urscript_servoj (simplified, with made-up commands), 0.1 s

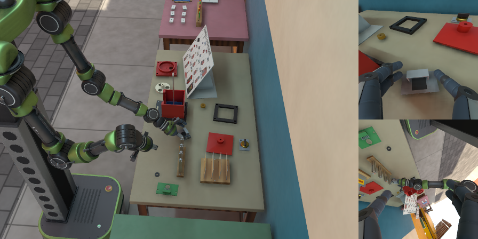R joints 6 9 120 28 -101 -146, 483 -128 361, -21 65 -73, -92 13 37, 112, tips 0 -65 145, 12 64 146, -12 64 146. L joints -3 11 51 65 -13 34, 654 231 33, 70 43 -57, 41 -90 -18, 63, tips 0 41 145, 12 -40 146, -12 -39 146. Torso joints 752. Base. Camera 731 -1064 1538, -6 67 -74, 100 9 0
right: servoj([0.1110, 0.1486, 2.0960, 0.4872, -1.7703, -2.5504])
right: rq_move(29)
right: set_thumb([0.000, -0.065, 0.145])
right: set_index([0.012, 0.064, 0.146])
right: set_middle([-0.012, 0.064, 0.146])
left: servoj([-0.0585, 0.1865, 0.8824, 1.1323, -0.2227, 0.5971])
left: rq_move(127)
left: set_thumb([0.000, 0.041, 0.145])
left: set_index([0.012, -0.040, 0.146])
left: set_middle([-0.012, -0.039, 0.146])
set_torso([0.752])
set_base([0.000, 0.000, 0.0000])

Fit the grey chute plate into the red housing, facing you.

right: rq_move(28)
right: set_index([0.012, 0.065, 0.146])
left: servoj([-0.0599, 0.1954, 0.8590, 1.1777, -0.2148, 0.5473])
left: rq_move(126)
left: set_index([0.012, -0.039, 0.147])
left: set_middle([-0.012, -0.040, 0.146])
set_base([0.000, 0.000, 0.0001])
